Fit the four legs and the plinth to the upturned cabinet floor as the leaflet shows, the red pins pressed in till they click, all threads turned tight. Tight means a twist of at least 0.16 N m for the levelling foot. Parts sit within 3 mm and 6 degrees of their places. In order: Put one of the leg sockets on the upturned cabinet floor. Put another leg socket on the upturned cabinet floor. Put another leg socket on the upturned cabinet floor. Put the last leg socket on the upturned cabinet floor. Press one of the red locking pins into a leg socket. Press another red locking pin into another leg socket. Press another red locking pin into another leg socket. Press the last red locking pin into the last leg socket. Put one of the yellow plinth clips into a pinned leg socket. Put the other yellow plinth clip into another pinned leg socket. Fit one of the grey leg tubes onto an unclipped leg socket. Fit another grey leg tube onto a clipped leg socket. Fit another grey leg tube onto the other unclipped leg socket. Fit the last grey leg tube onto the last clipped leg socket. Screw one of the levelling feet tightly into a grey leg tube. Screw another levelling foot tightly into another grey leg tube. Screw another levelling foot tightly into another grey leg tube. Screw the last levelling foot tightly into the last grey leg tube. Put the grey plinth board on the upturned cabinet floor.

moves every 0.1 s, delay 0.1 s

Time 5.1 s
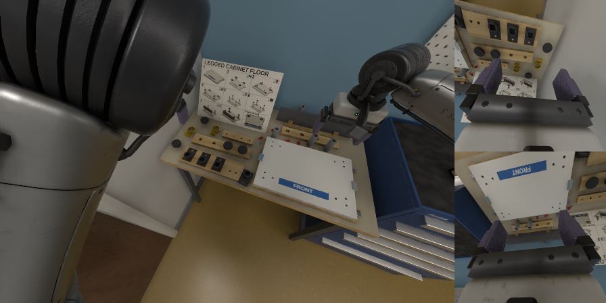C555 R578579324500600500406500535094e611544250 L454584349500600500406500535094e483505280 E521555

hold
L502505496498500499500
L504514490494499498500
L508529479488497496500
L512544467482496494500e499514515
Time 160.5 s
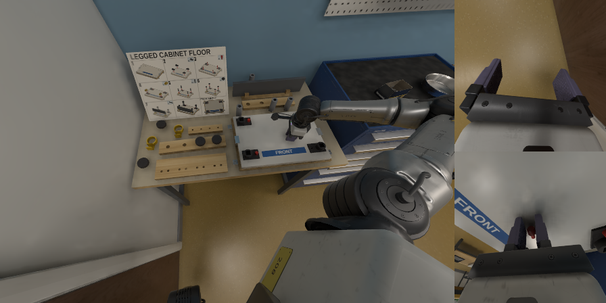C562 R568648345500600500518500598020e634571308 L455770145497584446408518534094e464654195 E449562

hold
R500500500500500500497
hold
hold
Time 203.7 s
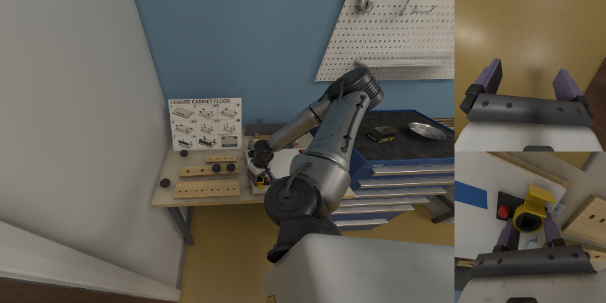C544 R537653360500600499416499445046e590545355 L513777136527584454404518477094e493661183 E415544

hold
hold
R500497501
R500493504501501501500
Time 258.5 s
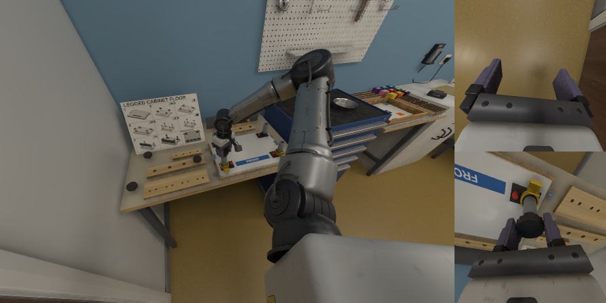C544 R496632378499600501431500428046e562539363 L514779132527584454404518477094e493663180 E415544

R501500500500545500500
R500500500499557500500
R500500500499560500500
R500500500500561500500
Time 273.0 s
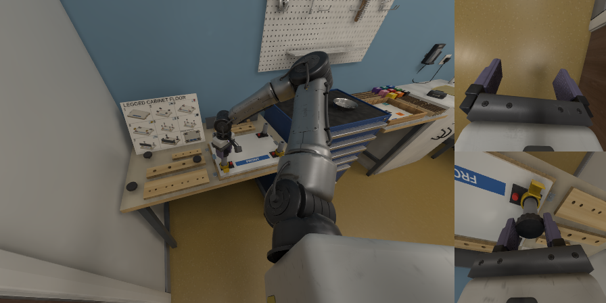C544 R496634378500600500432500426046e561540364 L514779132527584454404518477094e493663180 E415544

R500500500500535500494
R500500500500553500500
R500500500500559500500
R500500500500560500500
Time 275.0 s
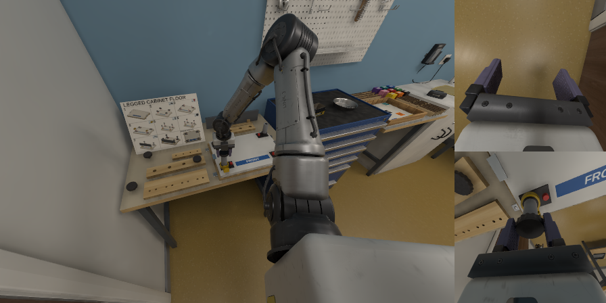C544 R496634378500600500600500499046e536520357 L514779132527584454404518477094e493663180 E415544

R501500500500560500500
R501500500500560500500
R500501500500560499500
R500501500500560499500
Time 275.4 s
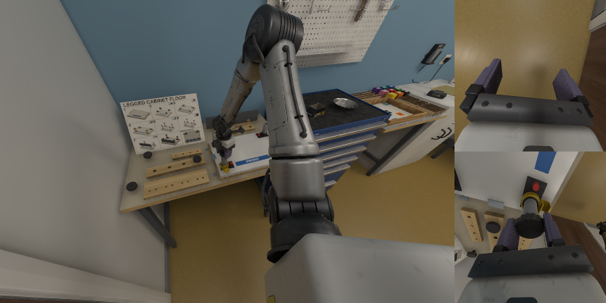C544 R496634378499600500562500422046e524516352 L514779132527584454404518477094e493663180 E415544

R500501500500560500500
R501500500501549500500
R501500500500525500500
R500500501500507500500
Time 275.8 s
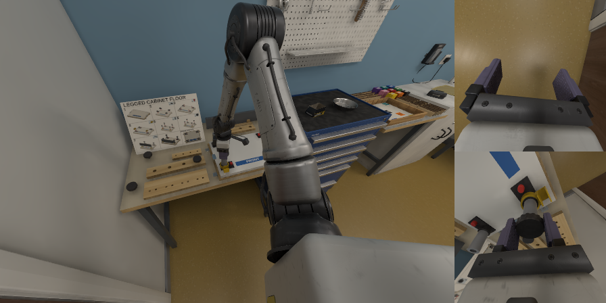C544 R496635378500600500479500402046e513514348 L514779132527584454404518477094e493663180 E415544

hold
hold
R500500500501500500510
hold
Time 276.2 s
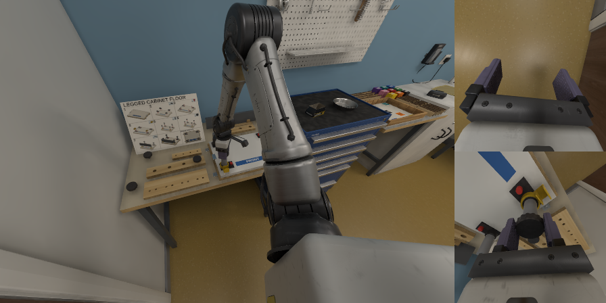C544 R496635378500600500478500403046e513514348 L514779132527584454404518477094e493663180 E415544

hold
hold
hold
hold
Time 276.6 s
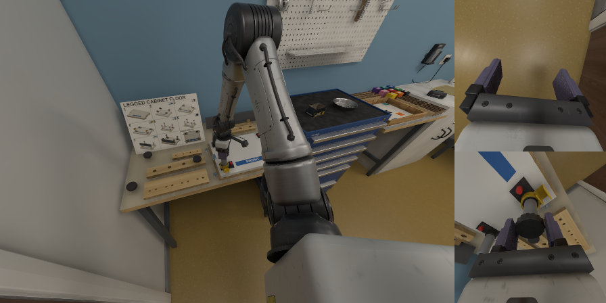C544 R496635378500600500478500403055e513514348 L514779132527584454404518477094e493663180 E415544

R500500500500489500500
R500500500500465500500e516502507
R500500500500447500500
R501500500500441500500
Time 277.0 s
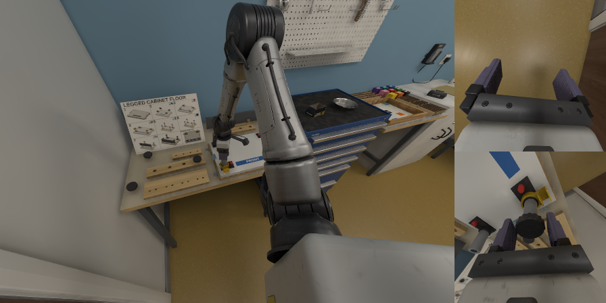C544 R496635378500600500511500401056e518515350 L514779132527584454404518477094e493663180 E415544

R500501500500440500500
R500500500500440500500
R500500500500440500500e529509510
R500500500500441500500
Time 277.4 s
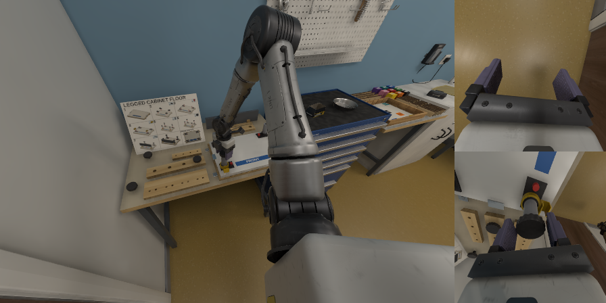C544 R496635378500600500584500445056e529518354 L514779132527584454404518477094e493663180 E415544

R500500500500441500500
R500500500501440500500
R500500500501440500500
R500500500500440500500
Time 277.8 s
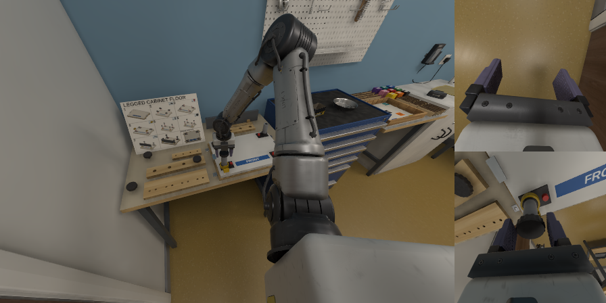C544 R496635378500600500598500519056e538521357 L514779133527584454404518477094e493663180 E415544

R500500500500440500500
R500501500500440500500
R500500500500440499500
R500500500500440499500
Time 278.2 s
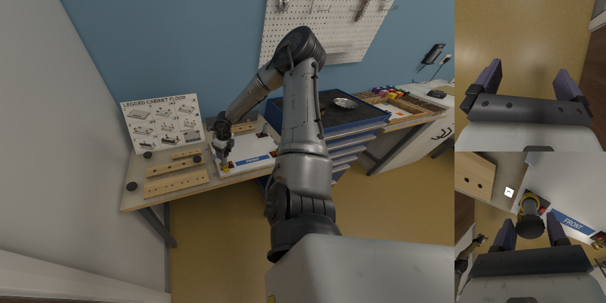C544 R496635378500600500547500588056e548528361 L514779133527584454404518477094e493663180 E415544

R500500500500440500500
R500500500500440500500
R500500500500440500500
R500500500500440500500
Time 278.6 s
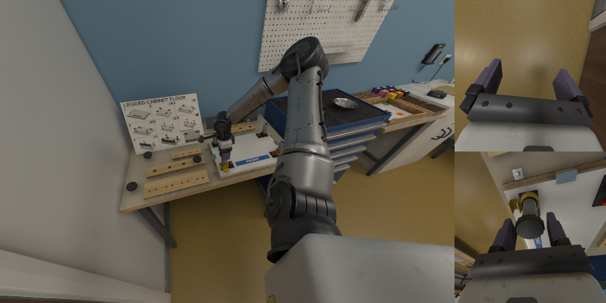C544 R496635378500600500462500592056e554533362 L514779132527584454404518477094e493663180 E415544

R500500499500440500500
R500500500500440500500
R500500500500440499500
R500500500500440499500
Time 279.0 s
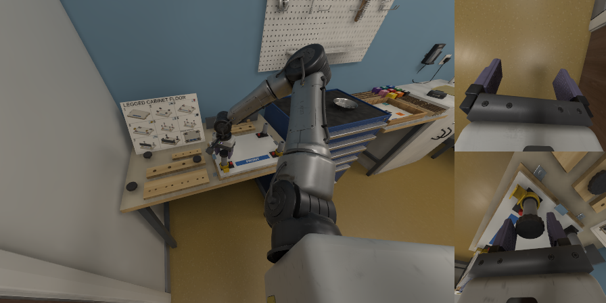C544 R496635378500600500402500518056e558537363 L514779132527584454404518477094e493663180 E415544

R499500500500440500500
R500500500500440500500
R500500500500451500500
R500500500500474500500
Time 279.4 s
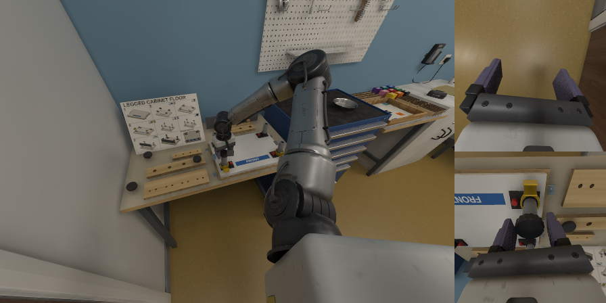C544 R496635378500600501417500444056e560540364 L514779132527584454404518477094e493663180 E415544

R500500500500492500500
hold
R500500500
R500500500500501500486
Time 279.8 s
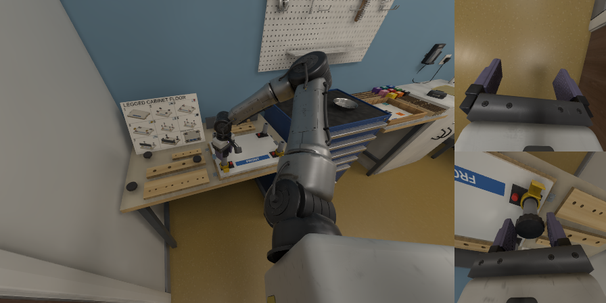C544 R496635378500600500432500426056e561540364 L514779132527584454404518477094e493663180 E415544

hold
hold
hold
hold
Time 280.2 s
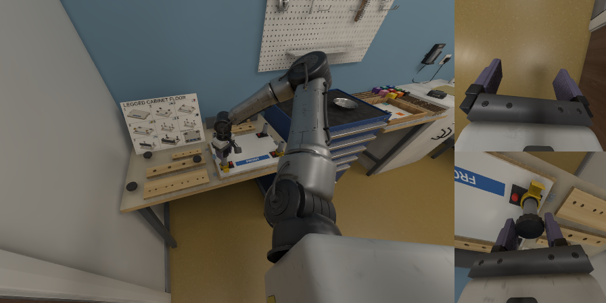C544 R496635378500600500432500427046e561540364 L514779132527584454404518477094e493663180 E415544

hold
R500500500500511500500
R500500500500534500494
R500500500500552500500
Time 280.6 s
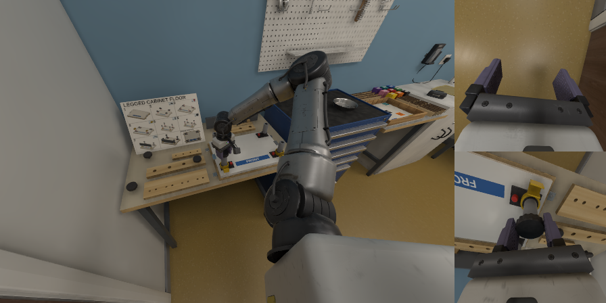C544 R496635378500600500417500444046e560540364 L514779132527584454404519477094e493663180 E415544

R500500500500559500500
R500500500500560500500
R500500500500561500500
R500500500500561500500
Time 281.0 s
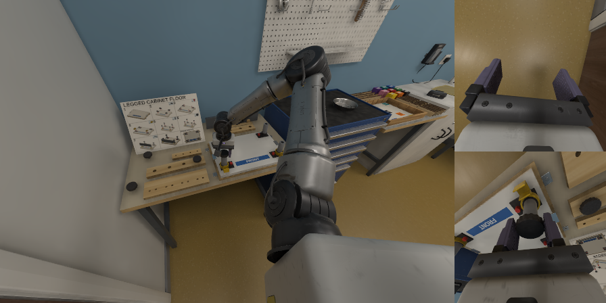C544 R496635378500600500401500516046e558537363 L514779132527584454404518477094e493663180 E415544

R500500500500561500500e494494499
R500500500500560500500
R500501501501560500500
R500500501501560500500
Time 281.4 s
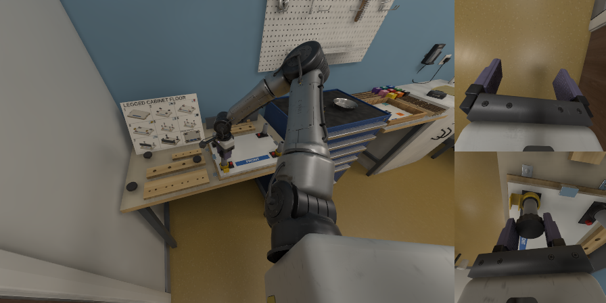C544 R496635378500600500450500587046e555535363 L514779132527584454404518477094e493663180 E415544

R500500501501560500500
R500500501501561500500
R500500501501561500500
R500500501501560500500
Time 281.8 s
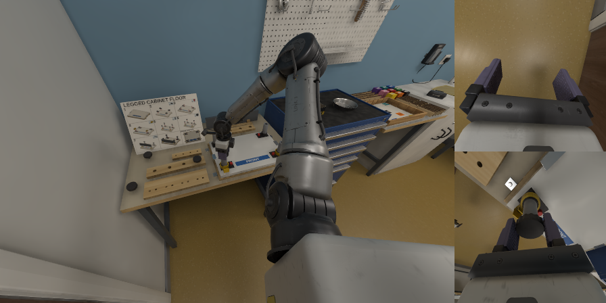C544 R496635378500600500536500593046e550530362 L514779132527584454404518477094e493663180 E415544

R500500501501560500500
R500500501501560500500
R500501501501560500500
R500501501500560499500
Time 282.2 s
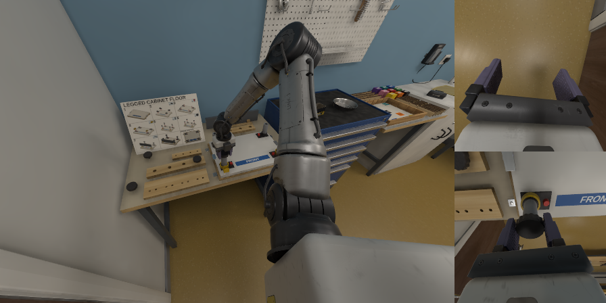C544 R496636378499600500598500521046e540523359 L514779132527584454404518477094e493663180 E415544

R500501501500561499500
R501501501500561500500
R501501500501560500500
R501501500500560500500
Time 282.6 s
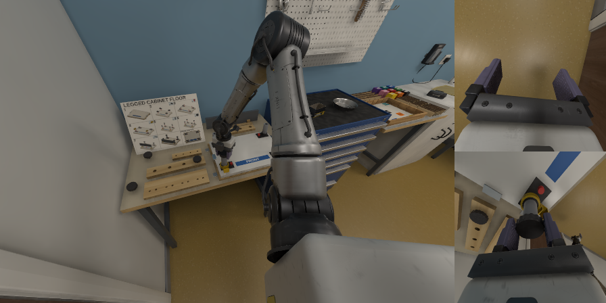C544 R496636378500600500584500446046e531519356 L514779132527584454404518477094e493663180 E415544

R500500500500560500500
R500500501500560500500
R500501500500560500500
R500500501500549500500
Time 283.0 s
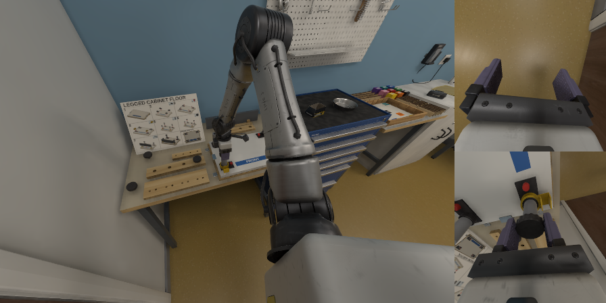C544 R496636378500600500511500401046e519516352 L514779132527584454404519477094e493663180 E415544

R500500500500526500500
hold
hold
hold
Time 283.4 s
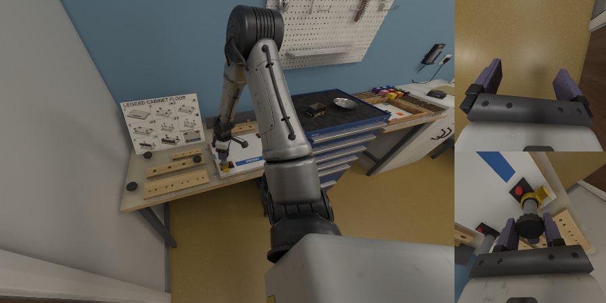C544 R496636378500600500477500403046e514515350 L514779132527584454404518477094e493663180 E415544

R500500500500499500510
hold
hold
hold
hold
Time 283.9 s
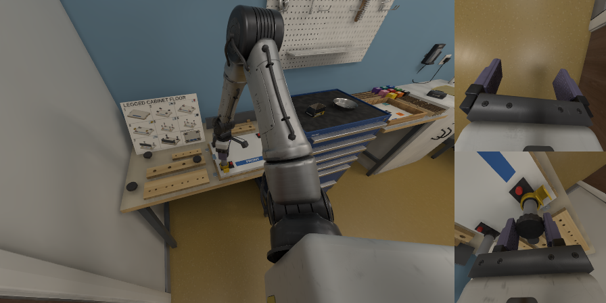C544 R496636378500600500478500402046e514515350 L514779132527584454404518477094e493663180 E415544

hold
R500500500500490500500
R500500500500469500500e513502505
R501500500500452500500
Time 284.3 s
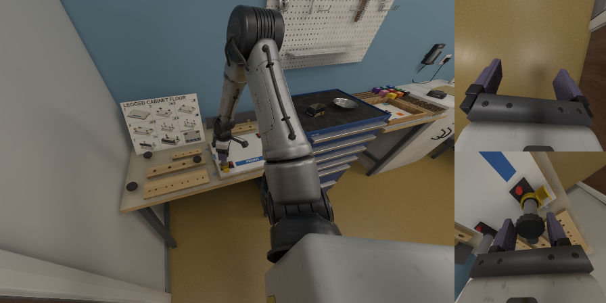C544 R496636378500600500483500401056e515515350 L514779132527584454404518477094e493663180 E415544

R501500500501446500500
R500500500501445500500e523505508
R499500500500445499500
R500500500500445499500
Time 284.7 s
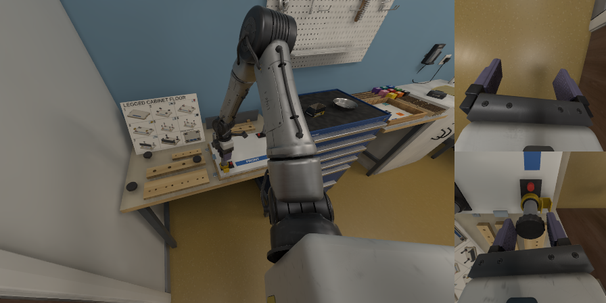C544 R496636378500600501555501417056e523517353 L514779132527584454404519477094e493663180 E415544

R500500500500445500500
R500501500500445500500
R500500500500445500500
R500500500500446500500
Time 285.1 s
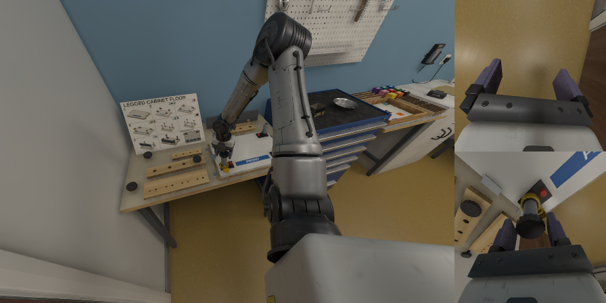C544 R496636378500600500599500483056e534520357 L514779133527584454404518477094e493663180 E415544

R500500500500445500500
R501500500500455500500
R500500500500477500500
hold
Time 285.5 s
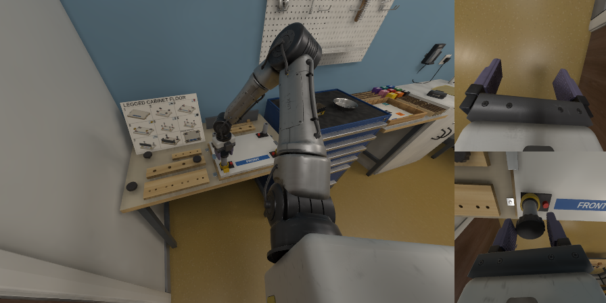C544 R496636378500600500583500556056e544525360 L514779132527584454404518477094e493663180 E415544

hold
R500500500500500500500
hold
hold
R500500500500500500486
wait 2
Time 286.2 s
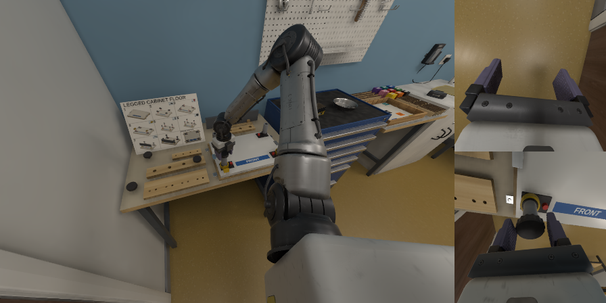C544 R496636378500600500580500561056e544526360 L514779132527584454404518477094e493663180 E415544

hold
hold
hold
R500500500500511500500
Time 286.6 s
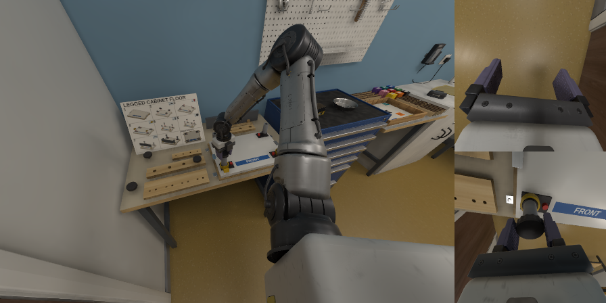C544 R496636378500600500580500561046e544526360 L514779132527584454404518477094e493663180 E415544

R500500500500533500494
R500500500500550500500
R500500500500556500500
R500500500500557500500e478489493
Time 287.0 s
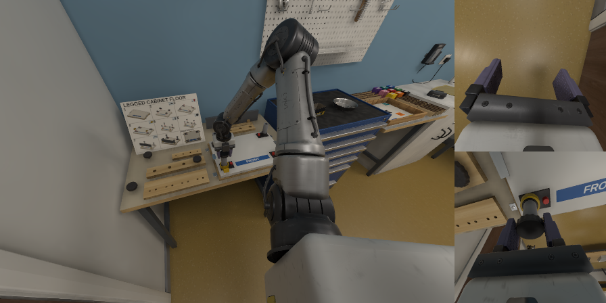C544 R496636378500600500600500502046e537522358 L514779132527584454404518477094e493663180 E415544

R500500500500557500500
R500500500500557500500
R500500500500556500500
R500500500501556500500
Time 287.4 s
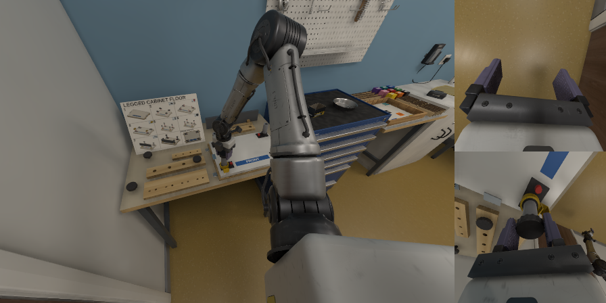C544 R496636378500600500576500435046e529519355 L514779132527584454404519477094e493663180 E415544

R500500500501557500500
R499500501501557500500
R500500501501557500500
R500500501501557500500e481498493
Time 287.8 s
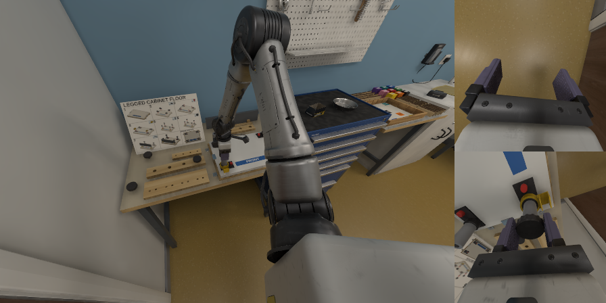C544 R496636378500600500494500400047e516516350 L514779132527584454404518477094e493663180 E415544

R500500500500559500500
R500500501500548501500
R500500501501526500492
R500500501501509500500
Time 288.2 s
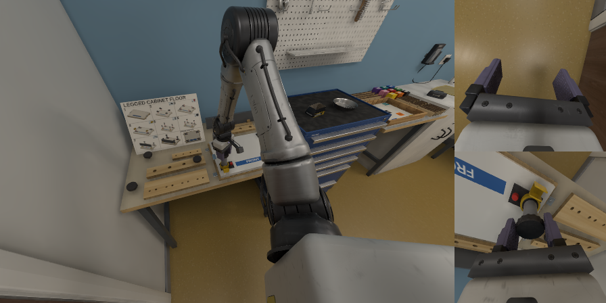C544 R496636378500600500437500422047e511515349 L514779132527584454404518477094e493663180 E415544

R500500501500502500504
hold
hold
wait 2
R500500501500501500511
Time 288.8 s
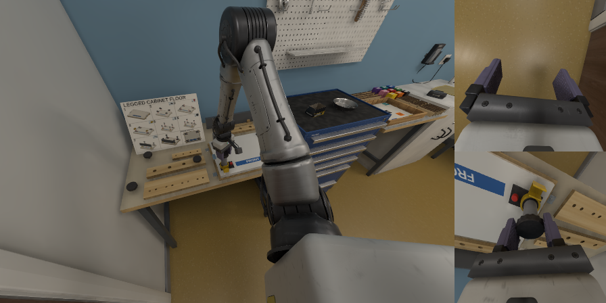C544 R496636378500600500435500424046e510515348 L514779132527584454404518477094e493663180 E415544

hold
hold
hold
R500497499
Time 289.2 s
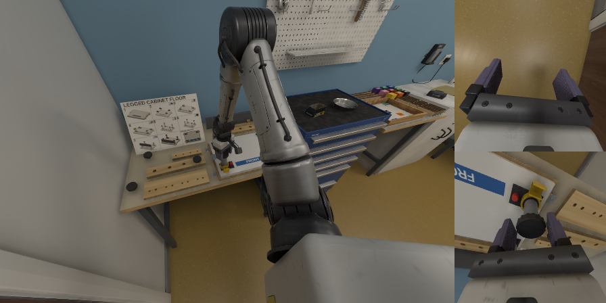C544 R496636378500600500435500424057e510515348 L514779132527584454404518477094e493663180 E415544

R500491499
R501484500500501500500
R501479502500502500500
R502481506500507500500
